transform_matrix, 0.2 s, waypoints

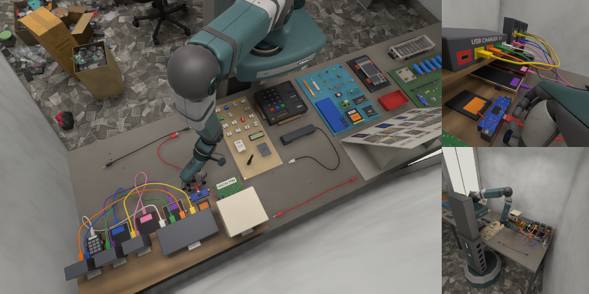R 330 -346 828, 50 0 -87, 1 -100 1, 1, tips 18 35 107, 18 57 109, 7 45 63. Base. Camera 520 -355 1690, -33 18 -93, 40 92 3
matrix: 0.866 0.005 0.499 0.330 0.008 -1.000 -0.004 -0.346 0.499 0.007 -0.866 0.828; gripper: 0.001; thumb: 0.018 0.035 0.107; index: 0.018 0.057 0.109; middle: 0.007 0.045 0.063
base: 0.000 0.000 0.000

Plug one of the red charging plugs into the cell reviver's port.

matrix: 0.866 0.007 0.500 0.331 0.010 -1.000 -0.004 -0.347 0.500 0.008 -0.866 0.828; gripper: 0.000; thumb: 0.021 0.058 0.091; index: 0.023 0.036 0.093
